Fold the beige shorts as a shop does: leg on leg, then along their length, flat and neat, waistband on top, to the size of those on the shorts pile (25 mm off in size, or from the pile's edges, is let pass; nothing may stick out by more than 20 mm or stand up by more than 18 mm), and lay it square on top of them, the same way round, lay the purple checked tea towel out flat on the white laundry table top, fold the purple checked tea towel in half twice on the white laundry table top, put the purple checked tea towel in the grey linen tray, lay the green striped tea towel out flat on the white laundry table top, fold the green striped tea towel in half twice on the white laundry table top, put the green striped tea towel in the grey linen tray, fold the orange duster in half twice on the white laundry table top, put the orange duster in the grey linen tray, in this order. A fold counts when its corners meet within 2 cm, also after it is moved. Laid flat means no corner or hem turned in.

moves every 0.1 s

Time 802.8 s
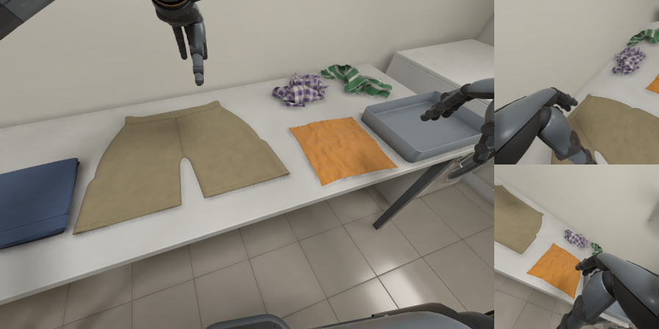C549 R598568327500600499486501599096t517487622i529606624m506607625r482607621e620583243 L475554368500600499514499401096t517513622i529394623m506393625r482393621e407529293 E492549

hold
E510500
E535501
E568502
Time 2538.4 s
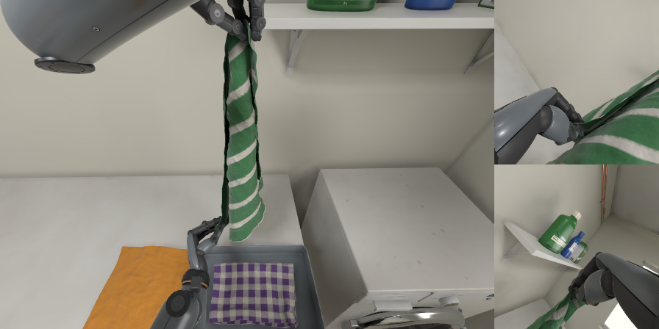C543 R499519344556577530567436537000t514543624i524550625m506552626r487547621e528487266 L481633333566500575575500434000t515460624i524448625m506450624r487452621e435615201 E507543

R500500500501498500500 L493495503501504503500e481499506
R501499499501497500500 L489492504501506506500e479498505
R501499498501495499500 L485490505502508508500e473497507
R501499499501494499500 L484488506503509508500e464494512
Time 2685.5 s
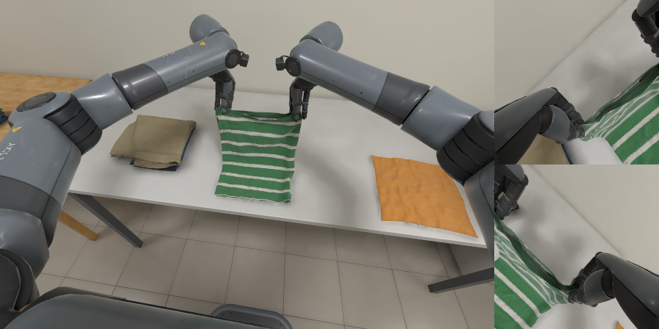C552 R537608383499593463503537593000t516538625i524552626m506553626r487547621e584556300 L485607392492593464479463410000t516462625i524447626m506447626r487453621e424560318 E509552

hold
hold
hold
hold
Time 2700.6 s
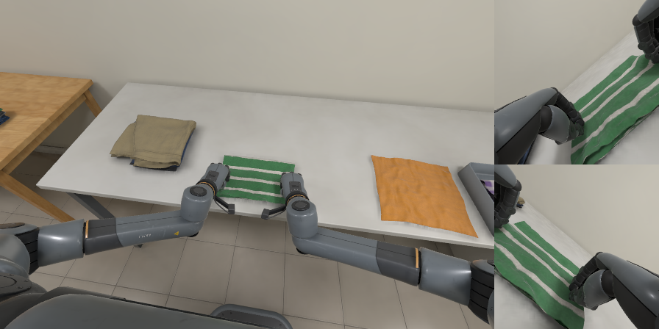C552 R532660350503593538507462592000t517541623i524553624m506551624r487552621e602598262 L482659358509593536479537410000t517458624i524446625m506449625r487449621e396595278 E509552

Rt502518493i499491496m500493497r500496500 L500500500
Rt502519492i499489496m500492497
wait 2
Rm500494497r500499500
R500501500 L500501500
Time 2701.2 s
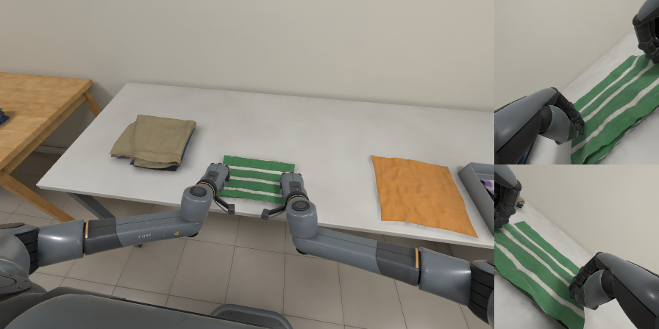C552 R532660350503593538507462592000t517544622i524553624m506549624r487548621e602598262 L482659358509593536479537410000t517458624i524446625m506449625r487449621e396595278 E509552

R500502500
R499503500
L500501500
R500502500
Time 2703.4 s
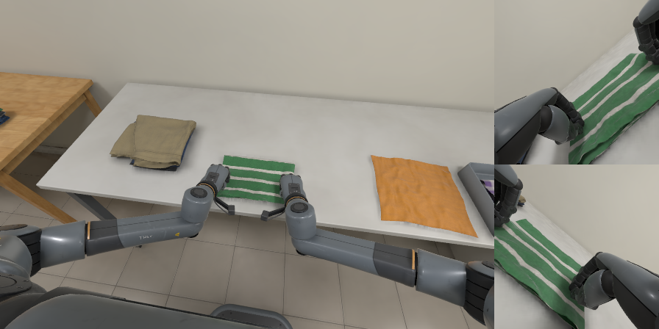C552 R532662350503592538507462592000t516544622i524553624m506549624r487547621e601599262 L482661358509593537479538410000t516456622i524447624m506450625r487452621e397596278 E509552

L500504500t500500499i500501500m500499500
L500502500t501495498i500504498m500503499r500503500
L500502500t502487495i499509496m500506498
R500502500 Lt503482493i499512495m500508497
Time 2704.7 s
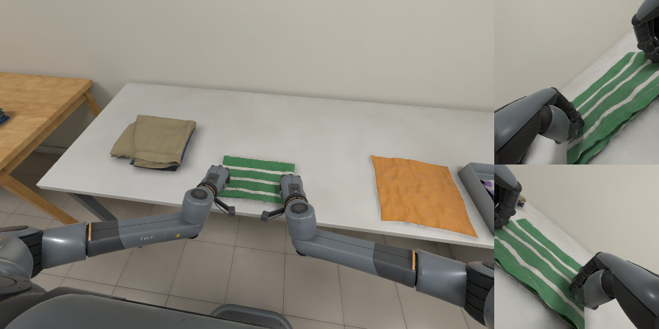C552 R532662350503592538507462592000t516545622i524553625m506549624r487547621e601599262 L482662358509593537479538410000t516454622i524447625m506451625r487453621e397597278 E509552

R500502495 L499501495
R499502493 L499501493
R499502492 L499501493
R499502491 L499501492
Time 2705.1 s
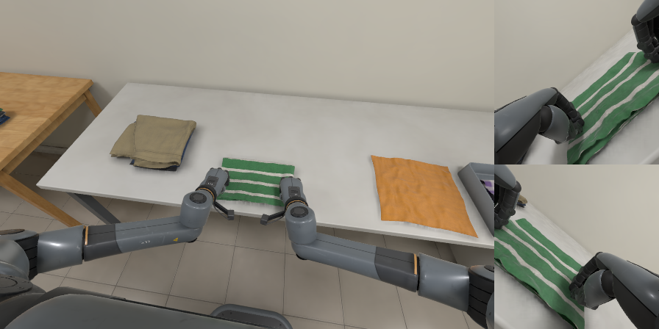C552 R532662347503592538507462592000t517545622i524553625m506549624r487547621e602600260 L481662355509593537479538410000t516454622i524446625m506451625r487453621e396597276 E509552

R499503491 L499501492
R499503491 L499501492
R499502491 L499501492
R499502491 L499501492
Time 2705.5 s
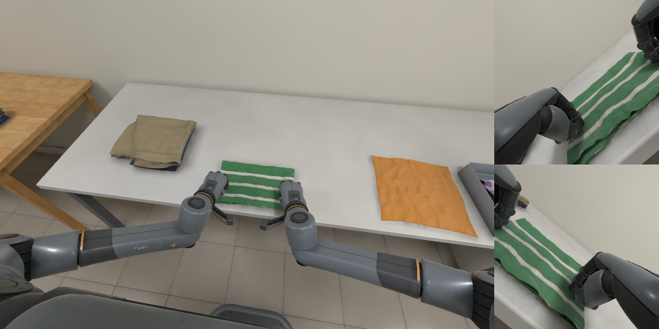C552 R531662343503592538507462592000t517545622i524553625m506549624r487547621e602600258 L481662351509593537479538410000t516454622i524446625m506451625r487453621e395597274 E509552

R499503491 L499501492
R499503491 L499501492
R499503491 L499501492
R500503491 L499501492
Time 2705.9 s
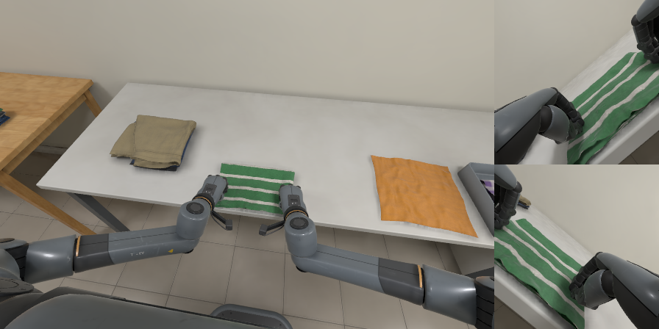C552 R530662340503592538507462592000t517545622i524553625m506549624r487547621e603601257 L480662348509593537479538410000t516454622i524446625m506451625r487453621e394597272 E509552

R500503491 L499501492
R499502491i499489495 L499502491
R499502491 L499501491
R499503491 L498501492
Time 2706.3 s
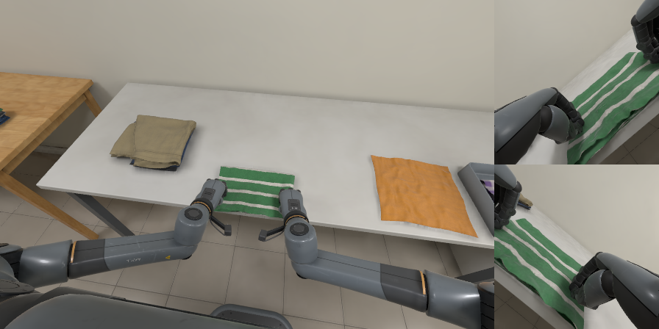C552 R530662336503592538507462592000t516546622i524553624m506549624r487547621e603601255 L480662344509593537479538410000t516454622i524446625m506451625r487453621e393596270 E509552

R499502491 L498502492
R499502491 L499501492
R499503491 L499501492
R499503492 L499501492
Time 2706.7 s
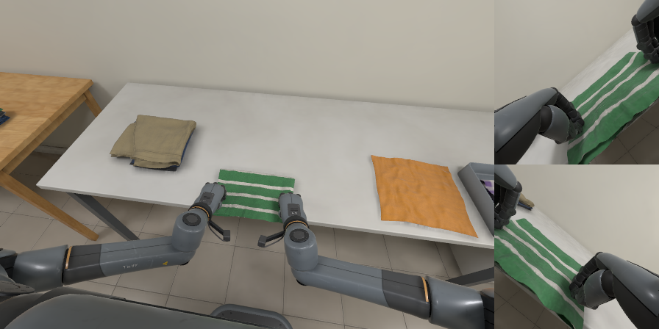C552 R529662333503592538507461592000t516546622i524554624m506549624r487547621e604602252 L479662341509593537479538410000t516454622i524446625m506451625r487453621e392596268 E509552

R500502493 L499501493
R500502493 L499501494
R500503495 L499501496
R500503497 L500501497
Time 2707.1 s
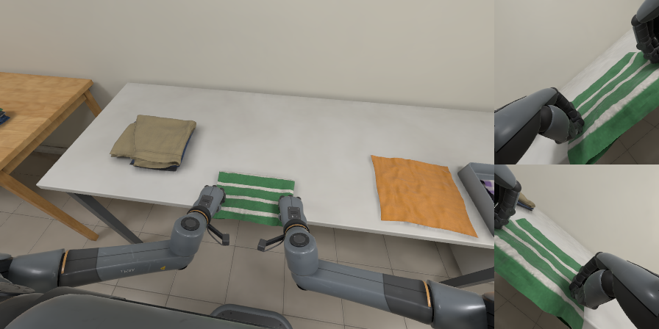C552 R529662331503592538507462592000t517546622i524554625m506549624r487547621e604602251 L479662338509593537479538410000t516454622i524446625m506451625r487453621e391596267 E509552

R500503498
hold
hold
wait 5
R500497497500500499500 L500496499501500500500
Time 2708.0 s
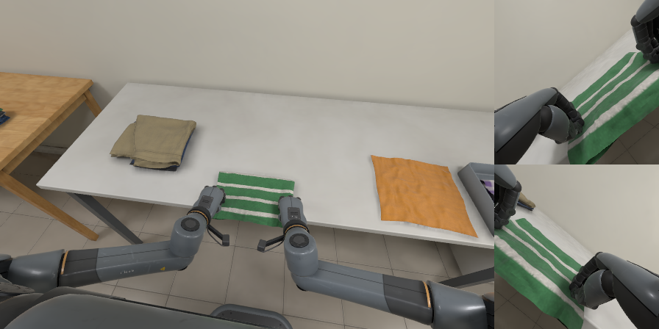C552 R529662330503592538507462592000t517546622i524554625m506548624r487547621e604602251 L479662338509593537479538410000t516454622i524446625m506451625r487453621e391596266 E509552

R499491495502500499500 L500489497503500499500
R498486494504500500500 L501484495505499499500
R498485492506501500500 L500484493507499499500m500506497r500499500
R498489490509500499500t502509496i499493497m500499499r500503500 L499488491509500498500t502491496i499508496m500502498r500497500
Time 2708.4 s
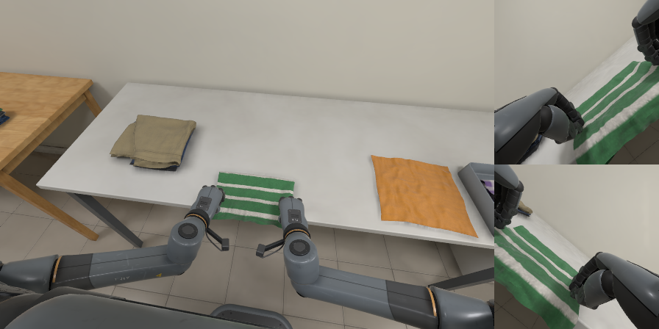C552 R528656327504589545507455589000t517546622i524554625m506548624r487548621e605602249 L479655336510589545481546413000t516454622i524446625m506451625r487453621e389595264 E509552

R498494488511498499500t501500500i500497499m500503500r499506500e502500494 L498493489511500497500t501499499i500504498m500498499r500495500
R498497487512498499500t500488501i501507500m500509500r499516502e502500494 L498496488513500497500t500512502i501494500m500493501r499488500
R498497487513498500500t500493502i500501500m500507501r499506500e500501493 L499497487513500497500t500507502i500499500m500495500r499494500
R498498486513498500500t499489501i501506500m500510501r499507499e500502493 L499498486512500497500t500511501i501494500m500493500r499493500
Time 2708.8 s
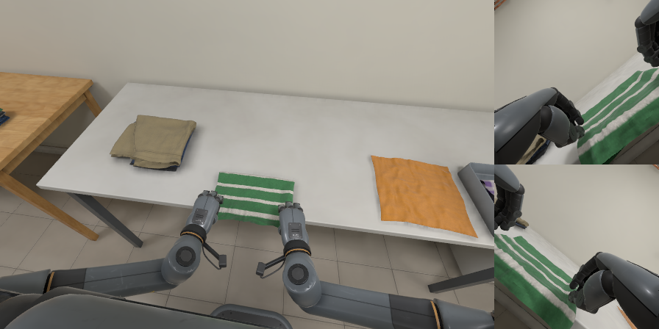C552 R527654322503579561504439579002t517538623i524557625m506556624r486558622e606603246 L478653331513579560483562423001t517461623i524443625m506446625r487443621e389596258 E509552

R499499486512498499500t500496501i500502500m500505501r500501499 L498499485512501498500t500504501i500499500m500496500r500498500
R499499487513498499500t500492500i501508500m500508500r499507500 L498500486512501498500t500508500i501494500m500491500r499493500
R498500488513498500500t500498500i500502500m500502500r500502500 L498500487512500497500t500502500i500499500m500497500r500498500
R498502490512499500500t500493500i501506500m500506500r499506500 L498501489512500497500t500507500i501493500m500493500r499493500
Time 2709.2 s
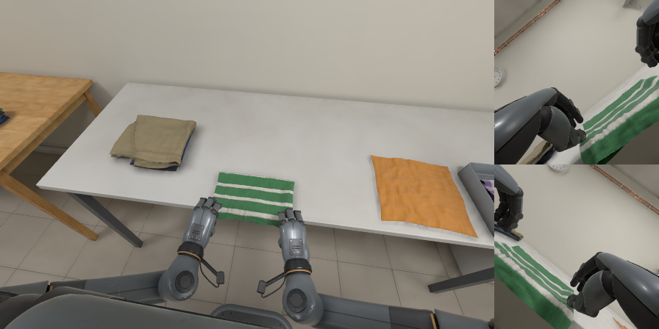C552 R527653317502566575501425566014t517532624i525563625m506562625r486563621e605604243 L477652325516565574486576436012t517467624i525439625m506439624r486439621e389597255 E509552

R499502490512499500500t500498500i500501500m500502500r500502500 L498502490512500497500t500502500i500498500m500499500r500498500
R499503490512499500500t500493500i501507500m500507500r499507500 L499503491512500497500t500507500i501493500m500493500r499493500
R499505491511500500500t500498500i500502500m500502500r500502500 L499504491511500498500t500502500i500499500m500498500r500499500
R499507492511500500500t500493500i501507500m500507500r499506500 L499506491511500498500t500507500i501494500m500493500r499494500
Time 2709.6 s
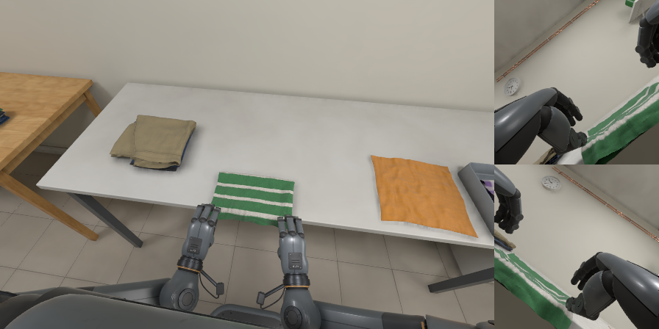C552 R526654313501551586501414551024t517526624i525567625m506567625r486568621e602607242 L476653321519551584489586451022t517473624i525434625m506434624r486434621e392601254 E509552

R499508492511500500500t500498500i500502500m500502500r500501500 L499508491511500498500t500502500i500498500m500498500r500499500
R499510492511500499500t500493500i501507500m500507500r499507500 L499509492511500498500t500507500i501493500m500493500r499493500
R499510493511500499500t500498500i500501500m500501500r500502500 L499510494511500497500t500502500i500498500m500499500r500498500
R500511495512500500500t500493500i501506500m500506500r499507500 L499512495511500497500t500507500i501494500m500494500r499493500
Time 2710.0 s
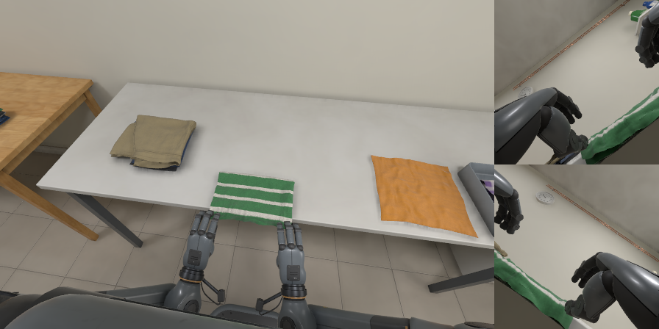C552 R526658310502535594500406535034t517521624i526572625m506573625r485573621e596611242 L476657318520534592493594467032t517478624i526429625m506429624r485429621e397606254 E509552

R501513498512500500500t500498500i500501500m500501500r500501500 L499513497511500498500t500502500i500499500m500499500r500499500
R501516501511500500500t500493500i501507500m500507500r499507500 L500516500511500498500t500507500i501494500m500493500r499494500
R501519505511500500500t500498500i500501500m500501500r500501500 L501518504512500497500t500501500i500499500m500498500r500499500
R502517510510500500500t500493500i501507500m500507500r499506500 L502517510510500498500t500506500i501493500m500493500r499493500
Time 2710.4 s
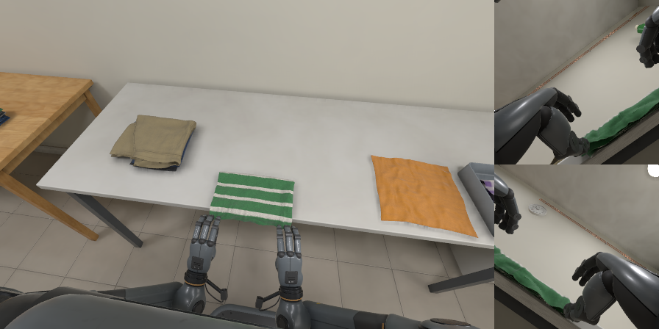C552 R526665311501517598500402517044t517516624i526577625m506577625r485578621e586617244 L476663319521516596497599484042t517482624i526424625m506424625r485424621e407613255 E509552

R503514515507500500500t500498500i500501500m500501500r500501500 L502514515507500499500t500501500i500498500m500499500r500498500
R504510520504501500500t500493500i501507500m500507500r499507500 L502510520504500499500t500507500i501493500m500494500r499493500
R504505522502501500500t500499500i500501500m500501500r500502500 L503506522t500502500i500499500m500499500r500499500
R503501521t500494500i501507500m500507500r499507500 L503502521500500500500t500507500i501494500m500494500r499494500
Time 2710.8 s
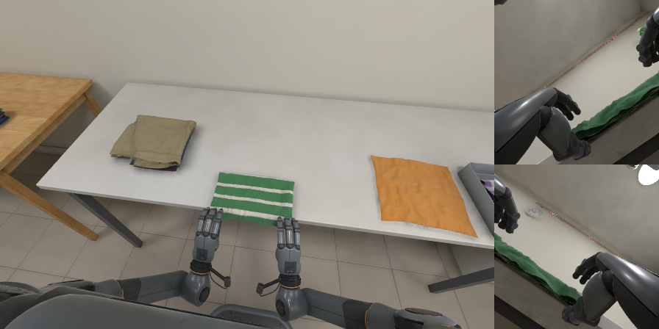C552 R527668318502511599500401511054t517511624i527582625m506582625r484582621e577619247 L477667327522510597498599490051t517487624i527419625m506419625r484419621e416617260 E509552

R502499517500500500500t500491500i501509500m500509500r499509500 L502499518t500510500i501490500m500490500r499490500
R502498513t500491500 L502498513t500511500m500489500
R502498508 L501498508
R501499504 L500498504m500497500
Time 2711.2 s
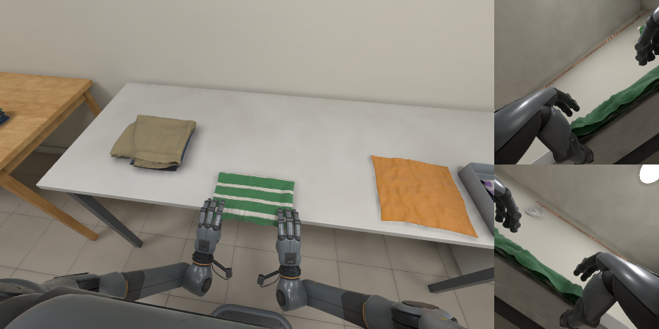C552 R528667325502511599500401511071t517503624i528591625m506591625r483591621e576619250 L478666333522511597498599490072t516498624i528410625m506409625r483409621e418617263 E509552

L500499501i500499500r500499500
hold
hold
R500498499 L500499499t501498500i500501500m500501500
R500497498r500498500 L500498498t501494500i500503500m500502500r500502500
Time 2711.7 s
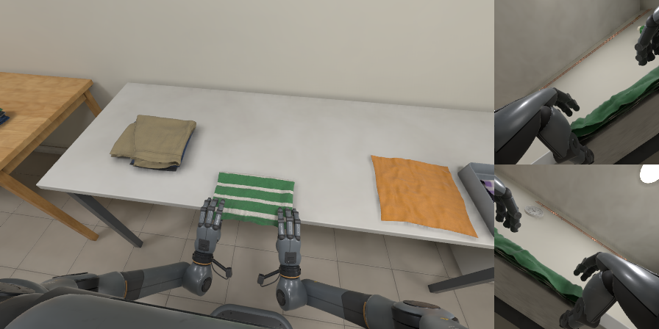C552 R528667325502511599500401511072t516502624i528591625m506591625r483591621e577618250 L478666333522511597498599490072t517498624i528409625m506409625r483409621e417617263 E509552

R500495498t500505500i500497500m500499499 L499496497t501500500i500499500m500501500
R499494498t500502500i500498500m500498500r500499500 L499494496t500495500i500503500m500502500r500503500
R499493498t500503500i500498500m500499500r500498500 L500494497t500499500i500501500m500502500
R500493498t501508500i500495500m500497500r500497500 L500494498t500496500i500502500m500501500r500505500
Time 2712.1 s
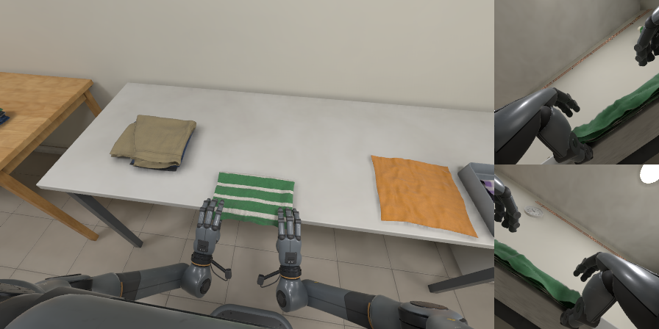C552 R528664324502511599500401511067t517505624i527589625m506590625r484589621e579618250 L478663332522511597498599489066t517494624i527412625m506411625r484412621e415616262 E509552

R500493498500499500500t501500500i500499500m500500499r500496500 L500493498t500499500i500501500m500502500r500502500
R499493498499499500500t500505500i500497500m500498500r501494500 L500492498499500501500t500497500i500502500m500501500r500505500
R500493499t500511500i499493500m500495500r501494500 L500493499t500490500i500506500m500503500
R500494500499500500500t500513499 L500494499499500500500t500496500i500504500m500504500r500504500
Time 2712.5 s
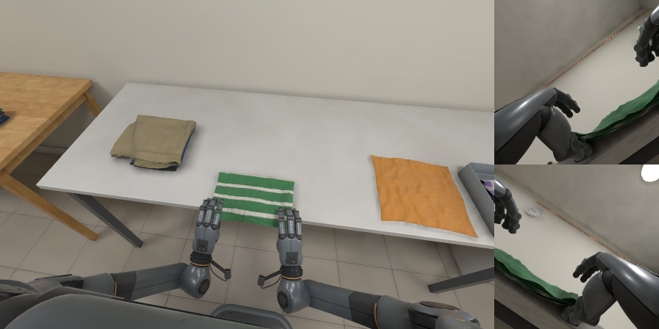C552 R528661323501512599500401512054t517514624i527583625m506586624r484582621e583616250 L478660331522512597497599488058t517488624i527415625m506413625r484417621e412615262 E509552

R500495500t500501500i500497500e506496503 L499496500499500500500t500497500i500505500m500505500
R500496500499500500500t500499500i500499500r500497500 L500497500499500500500t500499500i500504500m500505500r500503500
Rt500495500m500496500r500499500 L500498500t499500500i500501500m500501500r500503500
R500499500 L500498500t500494500i500503500m500501500r500504500
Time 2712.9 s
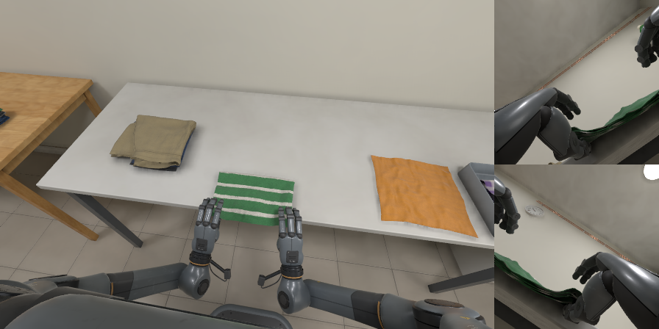C552 R528660323501514599500401514050t517514624i527580625m506582624r484580621e585615250 L478659331522513597497599487052t517487624i527419625m506417625r484420621e410614261 E509552

Lt500499500i500501500m500502500r500501500
Rm500499500 Lt500497500i500503500r500504500
Lt500502500i500501500r500499500
Li500500499m500501500
Li500499500
hold
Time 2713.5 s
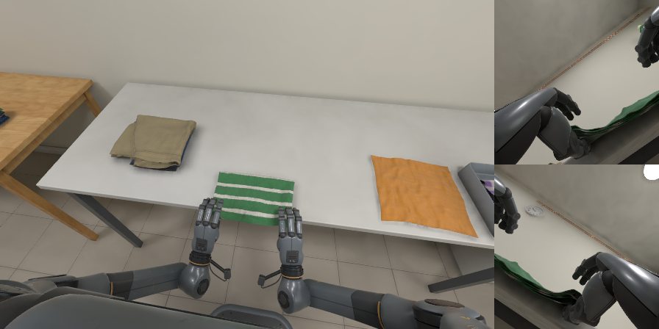C552 R528660323501514599500401514050t517513623i527580625m506580624r484580621e585615250 L478659331522513597497599487050t517486624i527420625m506420625r484420621e410614261 E509552

hold
Rt500503500i500497500m500498500r500498500 Lt500498500i500502500m500503500r500502500
R500501500t500504500i500498500m500499500r501494500 L500501500t500496500m500501500r500505500
R500502499t500502500i500498500m500498500r500498500 L500502500499500500500t500498500m500502500r500502500
Rt500505500i500495500m500495500r500495500 Lt500498500i500501500r500505500
R500501500499500500500 L499501500t500493499i500505500m500503500r500504500
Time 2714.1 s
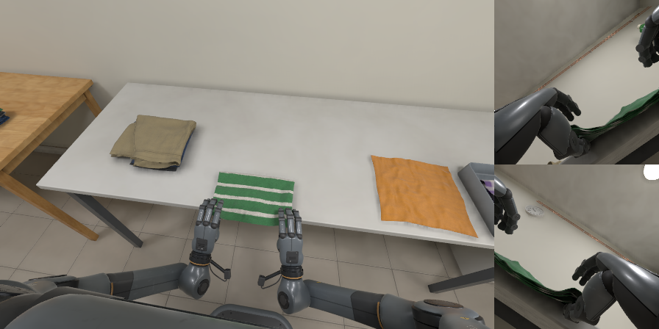C552 R528660323501514599500401514045t517516623i526577625m506578624r485577621e585615250 L478659331522514597497599486046t517484624i526422625m506422625r485424621e410614261 E509552

R500501500i500495500m500495500r500495500 L499501500t500495500m500505500r500505500
R501501500t500503500i500496500m500496500 L500501500t500496500i500505500m500505500
R501502500t500503500i500495500m500495500r500495500 L500501500t500497500i500505500m500505500r500504500
R500502500t500504500m500496500 L500502500t500496500i500505500m500505500
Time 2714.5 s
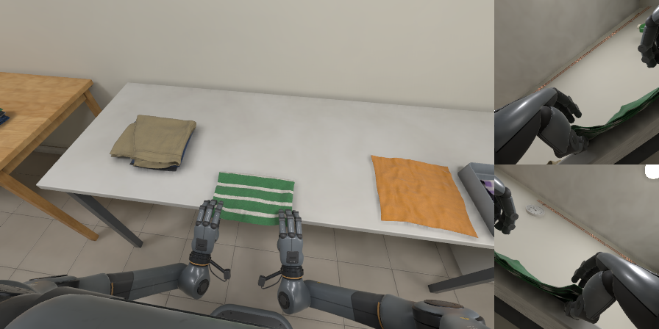C552 R528661323501515599500401515034t517520623i526571625m506571624r485571621e585615250 L477660331522514597497599486035t517479624i526428625m506427625r485429621e410614261 E509552

Rt500504500i500495500m500495500r500495500 Li500502500m500501500r500504500
R500501500t500504500 L500501499t500499500i500502500m500502500
R500502500t500504500i500496500m500495500r500496500 L500502499t500496500i500505500m500505500r500504500
R500502500t499504500i500497500m500497500 L500502500499500501500t500496500
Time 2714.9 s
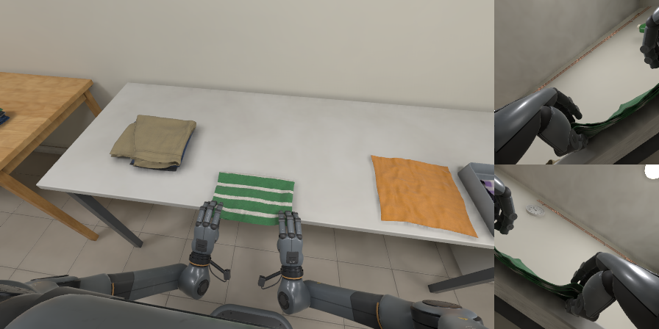C552 R528662323501515599500401515025t517525623i525566625m506566625r486566621e584616250 L477661331522514597497599486028t517476624i525431625m506430625r486433621e411614261 E509552

R500502500t499504500i500496500m500496500r500496500 L500501500t500495500i500505500m500506500r500505500
R500501500499500500500t500504500m500497500 L500502500t500496500i500504500m500505500
R500501500t500504500i500495500m500495500r500495500 Lt500496500i500505500m500505500r500505500
R501502500t500505500 L501501500t500496500m500504500
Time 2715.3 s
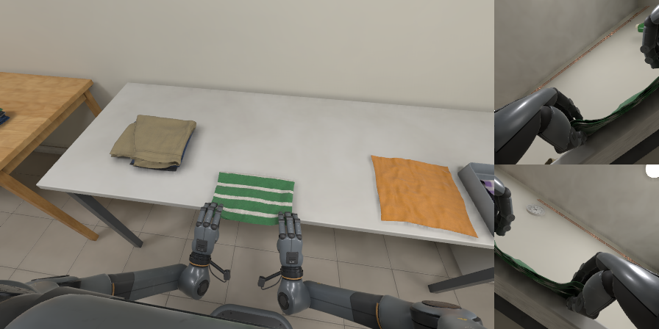C552 R528662323501515599500401515018t517528624i525563625m506563625r486563621e584616250 L477662331521515596496599485017t517471624i525437625m506437625r486438621e411614261 E509552

R500502500t500505500i500495500m500495500r500495500 L500502500t500498499i500502499m500501499r500505500
R500502500t500505500m500497500 L500502500t500492498i500505499m500503499r500505500
Rt500505500i500495500m500495500r500495500 L500502500499500500500t499496500i500505500m500505500r500505500
R500502501t500505500i499494500m500495500r501494500 L500502500i500503501m500504501r501506500
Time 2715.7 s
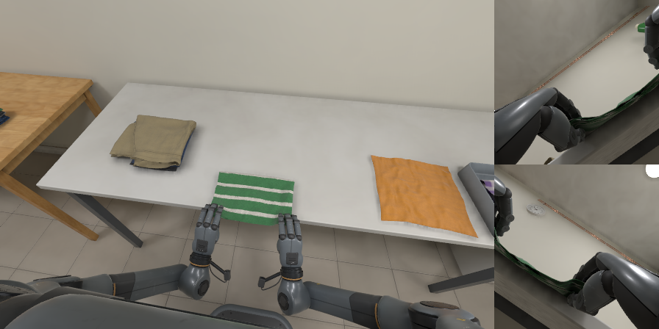C552 R528663323501515599500401515007t517534624i524557625m506557625r487557621e583616250 L478662331521516596496599485006t517464623i524442624m506441624r487444621e411614261 E509552

Rt500506500i499494500m500495500r501494499 Lt500499501i500503500m500504500r501506500
R500501501499501500500t500506500i499493500m500494500r501494499 L500501500t500496500i500505500m500505500r501506500
Rt500503499i499493498m500494499r501494500 Lt500495500i499506500m500506500r500505499
R501500501500500500500t500502499m500493499 Lt500495500
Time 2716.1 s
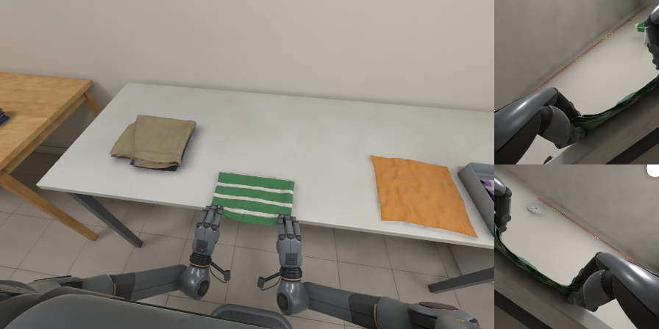C552 R528664323502516599500401516002t516535625i524554626m506554626r487551621e583616250 L478663331521516596496599485002t517464624i524445625m506445625r487450622e412615261 E509552

R501500501t501513496i499493497m500496497 Lt500498499i499507498m500507499
Rt502522494i499491497m500495497 Lt501491498m500504498r500501500
Rt503528491i499489495m500495496 Lt502483495i499511497m500506497
Lt503476492i499513495m500507496
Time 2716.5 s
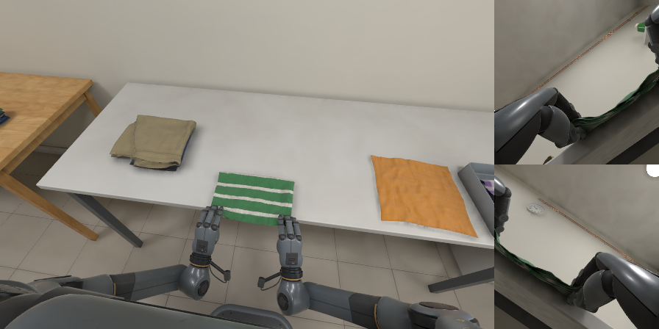C552 R528664323501516599500401516001t516534625i524552625m506552625r487548622e583616250 L478663331521516596496599485001t517465625i524447625m506447626r487452621e411615261 E509552

Lt503476492
hold
Li499514495
Lt503477491i499515494
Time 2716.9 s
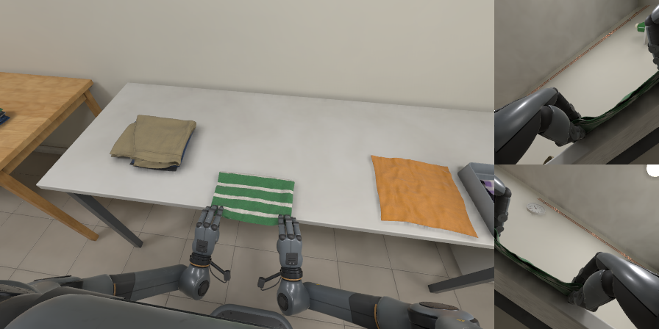C552 R528664323501516599500401516001t516536625i524553625m506553625r487548622e583616250 L478663331521516596496599485000t516464625i524447626m506447626r487452621e411615261 E509552

hold
Lt503476491m500509495
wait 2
R500497501499500500500 L500496500499500500500m500509496
R500492500498500500500 L500492499497501500500
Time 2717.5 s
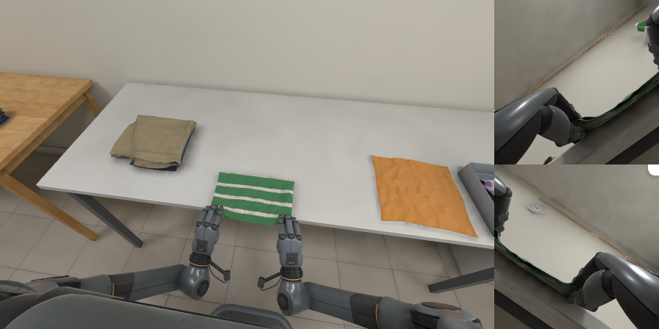C552 R528663323502518598500402518001t516536625i524553625m506553625r487548622e584616249 L477662331522517596496599483000t516464625i524447626m506447626r487452621e411614261 E509552

R500488500496501500500 L500489498496501501500
R499485500495501500500 L499486498495500501500
R499485499494500500500t502521493i499487495m500493497 L499484499494500501500
R500484500494500500500t501515495i499490497m500495498 L500484500493500501500
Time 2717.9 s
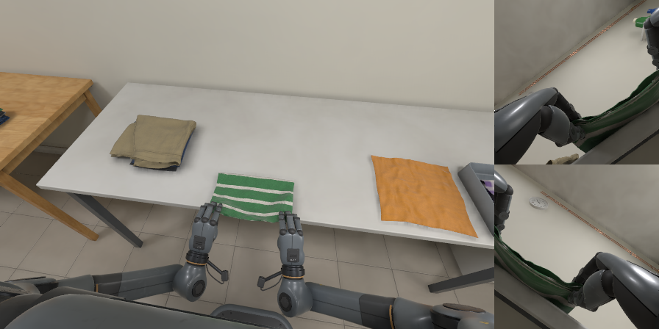C552 R528657322502526597500403526001t516536625i524553626m506553625r487548622e591613249 L477656330522526594494597475000t516464625i524448626m506447626r487452621e403610260 E509552

R500484501493500500500t501514496i499491497 L500484501493500501500
R500484502493500500500 L500484502493500502500
R501484503493500500500 L501484503493500502500
R501484504493500501500 L501484504493500501500
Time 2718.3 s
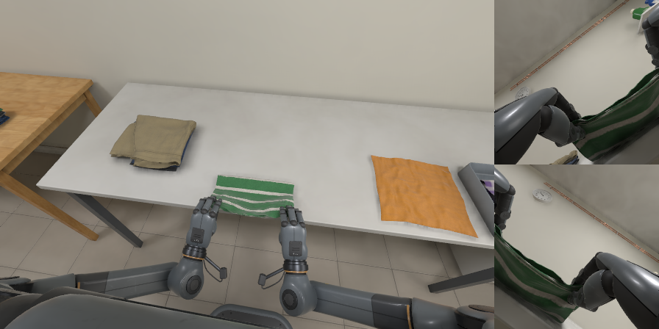C552 R528650324502537593501407537001t516535625i524552626m506553625r487548622e598609248 L478649331521537590492593464000t516464625i524448626m506447626r487452621e397604259 E509552

R501485504493500501500 L501485505493500501500
R500485505493500500500 L501485506493500502500
R500486506493500500500e510491503 L500486506494500502500
R501488505494500500500e508491503 L500488505495500501500
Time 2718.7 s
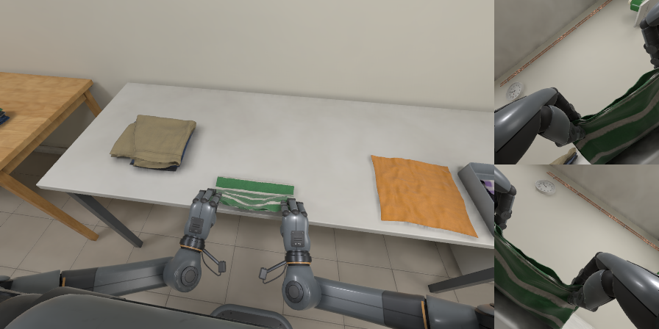C552 R528644326502547588501411547001t516535625i524552625m506553625r487548622e603605248 L478643333520547586490588455000t516464625i524448625m506447626r487452621e392600259 E509552

R501491504496500500500 L501491504496500501500
R501494503497500500500 L501494503497500501500
L500497502
R500499500
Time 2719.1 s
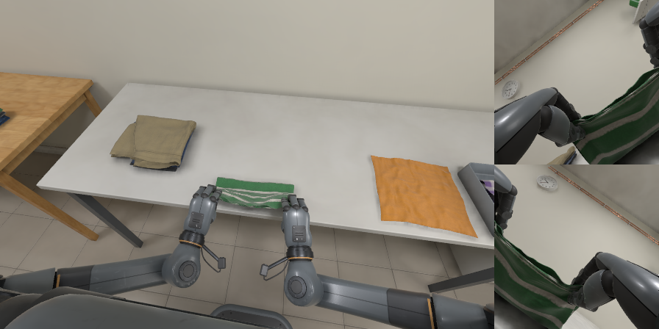C552 R529643327502550587501413550001t516535625i524552625m506553625r487548622e605603248 L478642334520550584489587451000t516464625i524448625m506447626r487452621e390598259 E509552

L500499500
hold
R500500500
L500500500
R500496502498500500500 L500496502498499500500
R501491504496500500500 L500491505496499501500e496494504
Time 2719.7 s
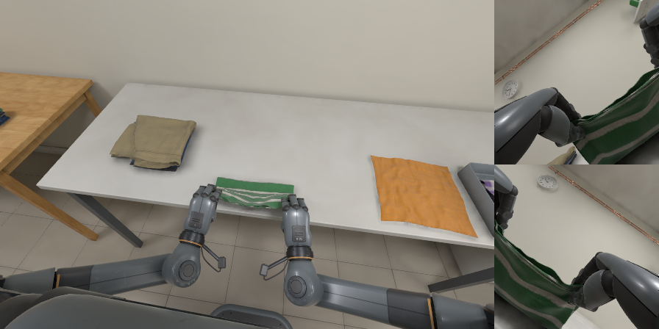C552 R528642327502551586501414551001t516535625i524552625m506553625r487548622e605602248 L478641335519551584489586450000t516464625i524448625m506447626r487452621e390598259 E509552

R501485507494501500500 L501486507494500501500
R501481509492501500500 L502482510492500502500
R502480510491500501500 L501480510491499502500
R501480509490500501500 L501479510491499502500
